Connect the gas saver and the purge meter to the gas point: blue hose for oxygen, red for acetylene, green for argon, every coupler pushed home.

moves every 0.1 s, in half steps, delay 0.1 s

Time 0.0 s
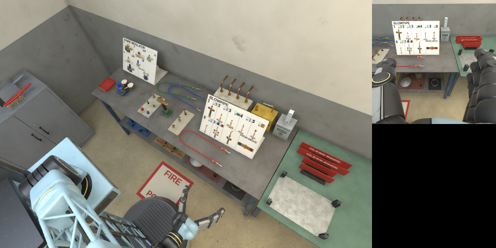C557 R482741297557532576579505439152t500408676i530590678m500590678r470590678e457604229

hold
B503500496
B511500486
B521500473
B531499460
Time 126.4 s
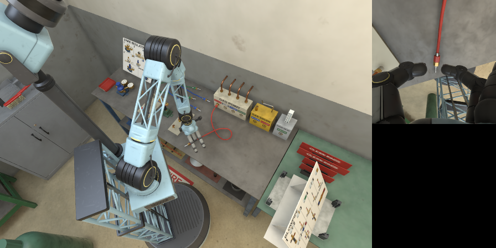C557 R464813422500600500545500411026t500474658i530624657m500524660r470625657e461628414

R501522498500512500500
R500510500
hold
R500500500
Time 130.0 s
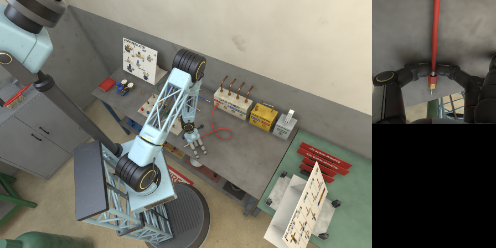C557 R466832420503600499547498412004t500484656i530616664m500511658r470617663e481648416

R512488484502478504500i500492506r500492506
R522484476501470503500i500492505r500492505
R523484474498466499500i500496503r500492505
R525486473496464495500i500498501r500492505
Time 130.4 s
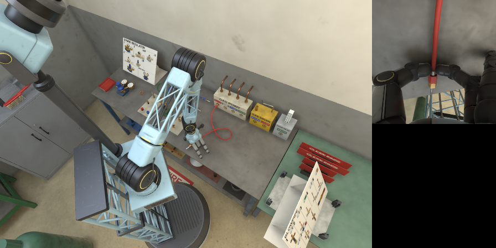C557 R468830416502600499561498421004t500484656i530607671m500511659r470608669e482646414

R524490475494464494500i500497501r500492505
R526492476492464493500i500499500r500493504
R529494475492464490500
R529496475493466489500
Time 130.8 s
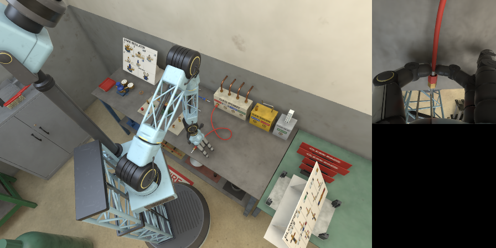C557 R474828410507600496580491441004t500484656i530601675m500511659r470599675e477643416

R529496478493466489500
R532498477494466487500
R532498477494464487500
R532500477496464488500
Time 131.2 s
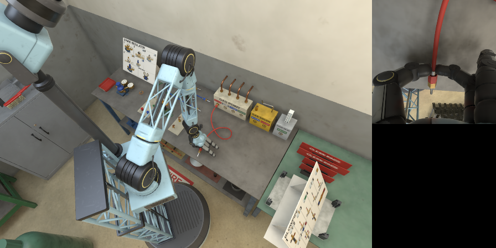C557 R481827405517598494591482464004t500484656i530601675m500511659r470598675e471643419

R537500478497466486500
R538500479498466487500
R538500479499464490500
R540500480500464493500
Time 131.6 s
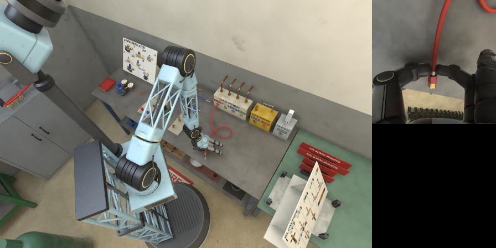C557 R489827401527596498596473490004t500484657i530601675m500511659r470598675e471645421

R544500482500464493500
R545498483500464496500
R546500486501462498500e544504473
R549500485501462498500
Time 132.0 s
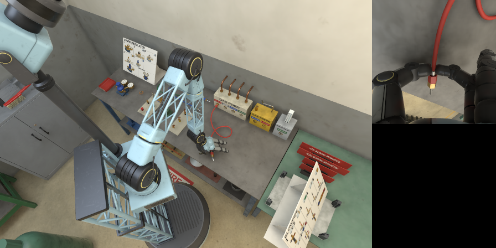C557 R500827397529595507593470520004t500484657i530601675m500511659r470598675e481647416

R548500487501464498500
R547500488500464500500
R550500490500464500500
R552498491502464501500
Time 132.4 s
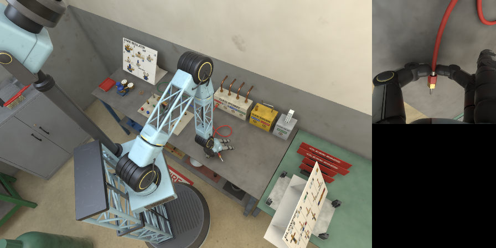C557 R509827395527595513585470542004t500484657i530601675m500511659r470598675e488647410

R551498493502462501500
R551498496500462500500
R550500498500464500500
R551500500500464500500
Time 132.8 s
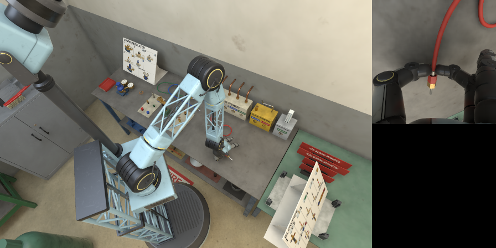C557 R520827394522595520570470565004t500484657i530601675m500511659r470598675e498647400

R553498501502462501500
R552498503502462501500
R551498505502464501500e540498440
R550498507500464500500e540500438
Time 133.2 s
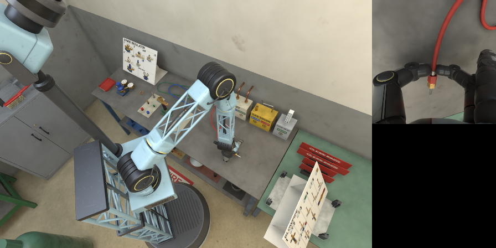C557 R530827395515595526549470582004t500484657i530601675m500511659r470598675e508646388

R550500507500464500500e545502425
R550500509502462501500
R543498510502468501500
R531498507503478499500
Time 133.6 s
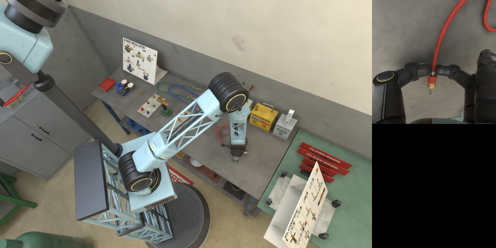C557 R542827397507595529523470593004t500484657i530601675m500511659r470598675e519647367

R519498507503484499500
R517500506500486500500t500519489m500470479r500499500e525510443
R520498505500486500500t500516491i500506496m500474484r500498501e520512456
R520500505500486500500t500514492i500505497m500476485r500497501e509508485
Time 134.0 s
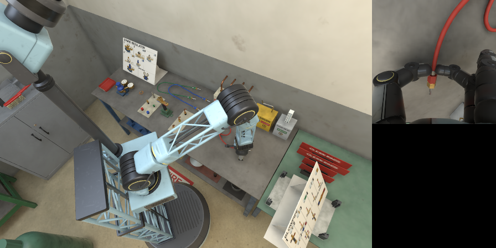C557 R545827398504595530513470594004t500484657i530601675m500511659r470597676e523648358

R526500511503480499500t500511494i500504497m500481489r500495502e491504534
R530500513500476500500t500510495i500505497m500484491r500497501e480506568
R533498515500472500500t500511494m500482490r500498500e476508574
R538496518498466499500e478516571
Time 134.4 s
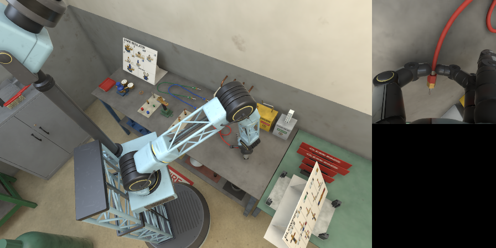C557 R552827400498595531495469595005t500483658i530603673m500512660r470593677e521650367

R542494520498464499500t500512493i500504497m500480488r500501500e482520561
R542494523498464499500t500514492i500503498m500477486e485520552
R540492522498462499500t500516490m500474483r500501500e488520544
R539490524497462498500t500518489m500472480e492522537
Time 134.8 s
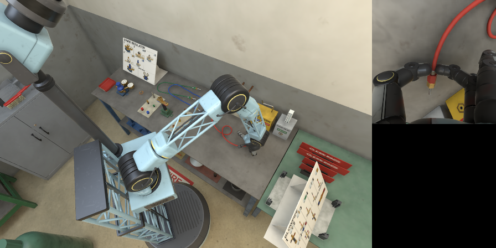C557 R560826405490595528469470590004t500484657i530604673m500511660r470594677e518654378

R537490524497464498500t500520487m500469477
R536490526498464499500t500521486m500468476
R536490526498462499500i500503498
R533490527498462499500
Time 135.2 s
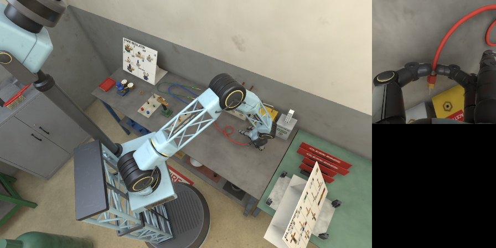C557 R568824410484596523445472579004t500484657i530605672m500511659r470594677e517659385

R530492527498464499500
R527494525501468498500
R521496520501474498500
R517498517500478500500
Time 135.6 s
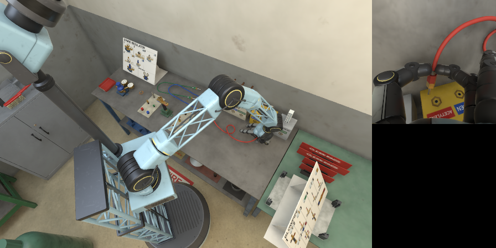C557 R573823415480596518429473565004t500484657i530605672m500511659r470594677e517664388

R512498512500484500500
R504500505
hold
hold
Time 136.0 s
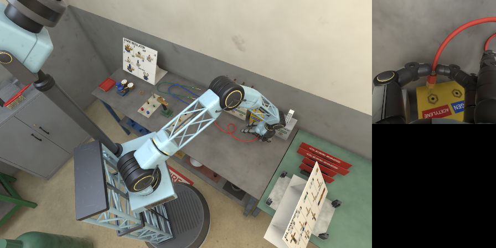C557 R575822417478596516423473558004t500484657i530605672m500511659r470594677e517667389

R500500500500498500500
hold
hold
hold
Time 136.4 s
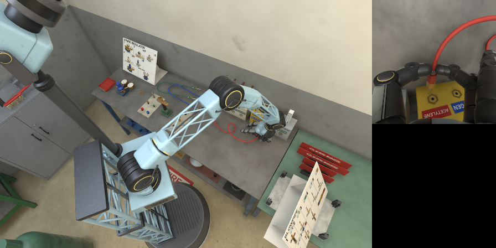C557 R575822417478596516423473557004t500484657i530605672m500511659r470594677e517667389

hold
hold
R481502508502502504500
R462508517506502506500e502494492
R448512525507502509500e502496492
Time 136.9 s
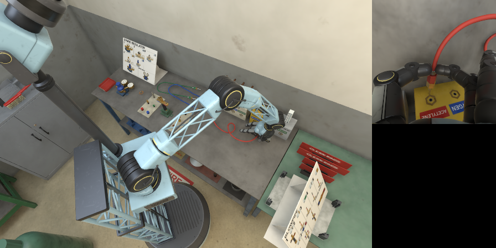C557 R571823419476595518424470558004t500484657i530605672m500511659r470594677e517666389

R444512527508502510500
R444512532508504510500
R449512535508504510500
R464510530507500509500
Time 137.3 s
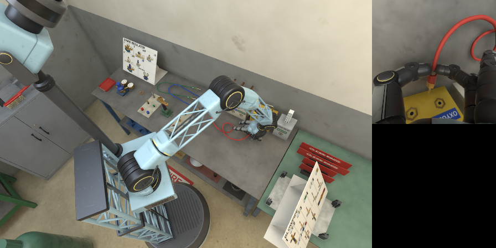C557 R561826424471593523427463558004t500484657i530605672m500511659r470594677e517666388

R483508525505498508500
R508504510502498504500t500519488m500469478
R532498493500496500500t500516490i500502499m500473482r500499500
R548490478499494497500t500518489m500472480
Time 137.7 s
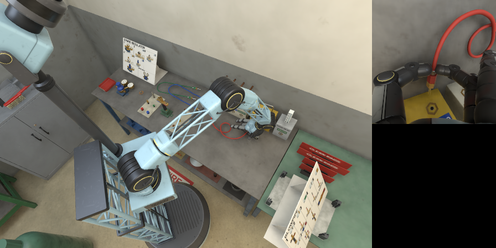C557 R560827428468591525428459556004t500484657i530605672m500511660r470594677e518669389

R554486469499492497500t500520487i500502498m500469477e516510481
R554484465498492496500t500521486m500468475r500501499e515506479
R549484464498494496500t500518489i500499500m500471480r500499500
R536484471498496496500t500515491i500492505m500476484r500495502
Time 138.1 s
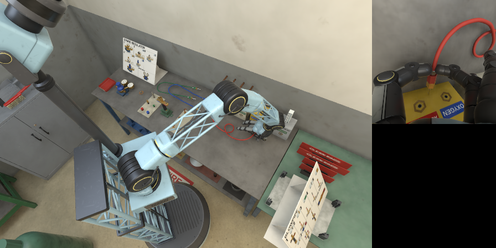C557 R570824422468592523425461553004t500484657i530606671m500511660r470593677e520671386

R527488479498496496500t500512494m500480489r500494503
R514492488t500511494m500482489r500498501
Rt500513492i500501499m500478486r500502499
Rt500516490i500504497m500475483r500505498
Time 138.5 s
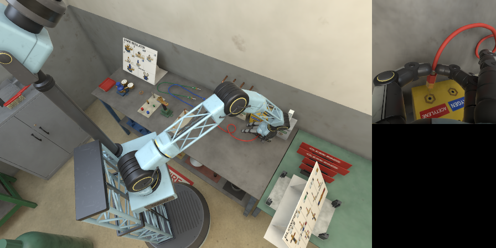C557 R575822418469593521423463552005t500484658i530599676m500512660r470589679e521671384

Rt500518489i500503498m500472480
Rt500520487i500499500m500469477r500503499
Rt500521486i500497501m500467475
hold
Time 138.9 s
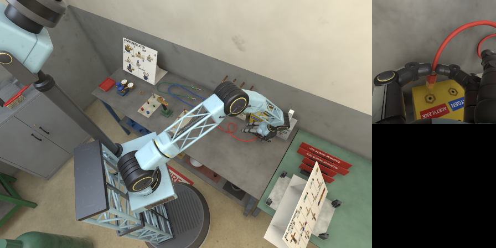C557 R575822418470593521423463552004t500484658i530600674m500511660r470593677e521670384

Ri500497501
Rt500521486i500496502
hold
hold
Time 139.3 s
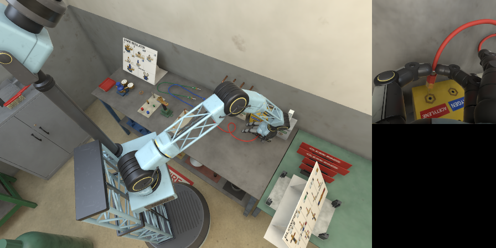C557 R575822418470593521423463552004t500485658i530596676m500511660r470593677e521670384

R501500503503494499500
R501500505504490498500e497504510
R504500505504488498500
R504500505505490496500e496506511
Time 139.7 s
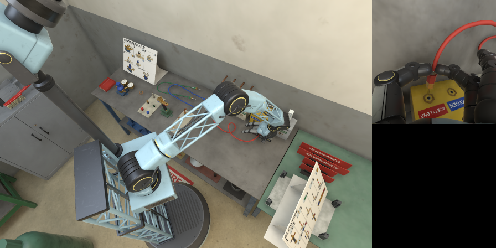C557 R575822418469593521419463546004t500485658i530595677m500511660r470593677e521671385

R507500504502494497500
R507500509
R508498510
R508500507
